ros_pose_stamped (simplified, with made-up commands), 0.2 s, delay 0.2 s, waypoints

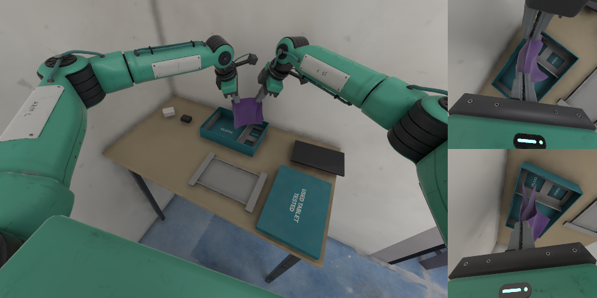R 770 81 996, 15 36 -92, -93 -27 -26, 3. L 748 162 990, 32 -23 -92, -93 -27 -26, 2. Base. Head 17 48. Camera 132 24 1404, 64 20 -75, 30 -96 0
right_pose: {position: {x: 0.7701, y: 0.0813, z: 0.9962}, orientation: {x: -0.796, y: 0.572, z: 0.044, w: 0.196}}
right_gripper: {position: 0.0033}
left_pose: {position: {x: 0.7483, y: 0.1624, z: 0.9901}, orientation: {x: -0.772, y: 0.604, z: -0.200, w: 0.011}}
left_gripper: {position: 0.0022}
base: {forward: 0.0000, left: 0.0000, turn_left: 0.000}
head: {pan: 0.299, tilt: 0.836}

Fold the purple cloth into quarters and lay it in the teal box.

right_pose: {position: {x: 0.7995, y: 0.1126, z: 0.9962}, orientation: {x: -0.720, y: 0.644, z: -0.030, w: 0.257}}
right_gripper: {position: 0.0036}
left_pose: {position: {x: 0.7991, y: 0.1970, z: 0.9915}, orientation: {x: -0.677, y: 0.691, z: -0.250, w: 0.051}}
left_gripper: {position: 0.0031}
base: {forward: 0.0000, left: 0.0004, turn_left: -0.001}
